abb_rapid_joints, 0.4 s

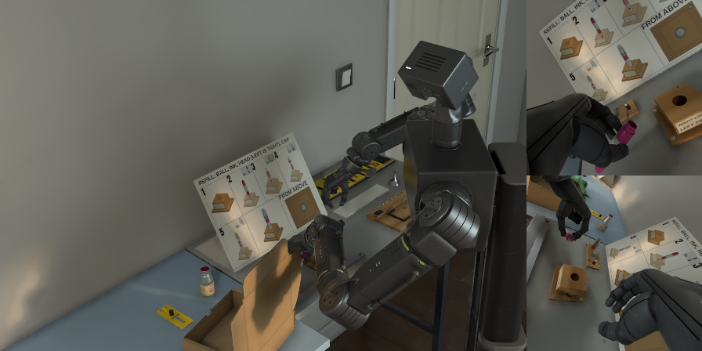R joints 100 120 -128 137 56 -37 13, 298 -373 143, 0 0 -100, 97 24 0, 20, tips 13 23 105, 20 55 105, 5 56 105, -9 33 55, -17 33 50. L joints 43 4 -83 95 12 -65 62, 400 -181 75, 0 -17 -98, -84 53 -9, 12, tips 12 -27 104, 20 -51 106, 5 -52 105, -8 -34 49, -18 -34 44. Torso joints 855. Base. Camera 313 1411 1245, 10 -87 -49, -100 -8 -6
T_ROB_R: MoveAbsJ [99.5,120.2,-128.4,137.0,55.7,-37.2,13.1], vmax, fine, tool0;
T_ROB_R: g_MoveTo 19.7;
T_ROB_R: Set_thumb [12.6,23.1,104.8];
T_ROB_R: Set_index [19.9,55.2,105.0];
T_ROB_R: Set_middle [5.2,55.7,105.2];
T_ROB_R: Set_ring [-8.6,33.4,55.2];
T_ROB_R: Set_little [-17.5,33.0,49.7];
T_ROB_L: MoveAbsJ [43.1,3.9,-83.2,95.0,12.0,-65.0,61.8], vmax, fine, tool0;
T_ROB_L: g_MoveTo 12.2;
T_ROB_L: Set_thumb [12.5,-26.7,104.4];
T_ROB_L: Set_index [20.0,-51.2,105.6];
T_ROB_L: Set_middle [4.8,-51.8,104.9];
T_ROB_L: Set_ring [-8.3,-33.5,48.8];
T_ROB_L: Set_little [-18.1,-33.7,43.8];
Set_torso [854.5];
Set_base [0.0,0.0,0.0];

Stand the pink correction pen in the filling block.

T_ROB_R: MoveAbsJ [99.6,120.2,-128.7,136.8,55.5,-37.1,13.3], vmax, fine, tool0;
T_ROB_R: g_MoveTo 19.4;
T_ROB_R: Set_thumb [12.8,23.2,104.8];
T_ROB_R: Set_index [19.8,55.2,105.0];
T_ROB_R: Set_middle [5.2,55.3,105.4];
T_ROB_R: Set_ring [-8.7,33.5,55.1];
T_ROB_R: Set_little [-17.2,33.0,49.1];
T_ROB_L: MoveAbsJ [36.4,4.6,-76.9,97.0,10.0,-55.3,72.1], vmax, fine, tool0;
T_ROB_L: g_MoveTo 0.0;
T_ROB_L: Set_thumb [14.0,-40.9,99.8];
T_ROB_L: Set_index [18.5,-43.4,102.3];
T_ROB_L: Set_middle [4.4,-45.2,101.8];
T_ROB_L: Set_ring [-8.3,-34.5,47.8];
T_ROB_L: Set_little [-17.9,-33.9,43.5];
Set_torso [855.6];
